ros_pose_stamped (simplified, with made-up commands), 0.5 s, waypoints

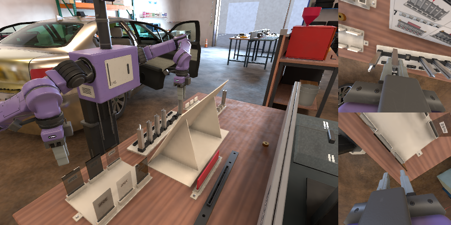R 320 -500 150, 0 0 -100, 81 -58 0, 30. L 437 125 156, 0 1 -100, 0 -100 -1, 17. Base. Camera 837 -738 537, -43 78 -45, 88 48 -1
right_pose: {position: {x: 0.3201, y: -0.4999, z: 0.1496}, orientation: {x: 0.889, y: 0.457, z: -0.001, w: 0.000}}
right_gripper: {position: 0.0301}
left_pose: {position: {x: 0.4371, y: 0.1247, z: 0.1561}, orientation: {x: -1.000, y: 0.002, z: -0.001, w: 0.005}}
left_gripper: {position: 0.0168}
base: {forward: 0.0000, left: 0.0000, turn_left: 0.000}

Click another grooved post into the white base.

right_pose: {position: {x: 0.3201, y: -0.5001, z: 0.1494}, orientation: {x: 0.889, y: 0.457, z: -0.001, w: 0.000}}
left_pose: {position: {x: 0.3953, y: 0.0549, z: 0.1408}, orientation: {x: -1.000, y: -0.005, z: 0.000, w: -0.002}}
left_gripper: {position: 0.0000}
